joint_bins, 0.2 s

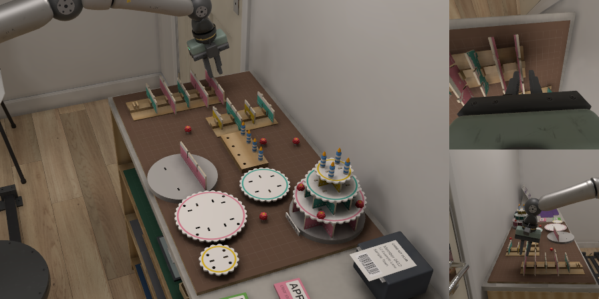R joints -2 69 -7 37 7 61 87, 814 -6 96, 22 0 -98, 98 0 22, 20. Torso joints 531. Base. Camera 274 -1447 1004, 29 73 -62, 93 -36 1

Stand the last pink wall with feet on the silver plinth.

128 133 128 133 128 118 128 46 128 128 128 128
